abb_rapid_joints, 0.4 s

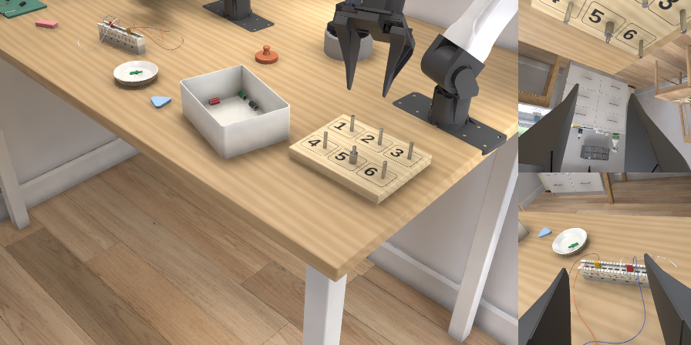R joints -63 -3 147 52 19 77, 291 -366 123, 80 51 -32, 53 -85 -4, 75. L joints 17 -36 130 55 115 36, 269 288 137, 57 27 -78, -44 90 0, 50. Camera 893 807 580, -50 -62 -60, -77 63 -1
T_ROB_R: MoveAbsJ [-62.5,-3.4,146.9,51.6,19.2,76.7], vmax, fine, tool0;
T_ROB_R: g_MoveTo 75.0;
T_ROB_L: MoveAbsJ [17.0,-36.5,130.4,55.3,115.3,35.9], vmax, fine, tool0;
T_ROB_L: g_MoveTo 49.7;

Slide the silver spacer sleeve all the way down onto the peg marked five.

Stop;
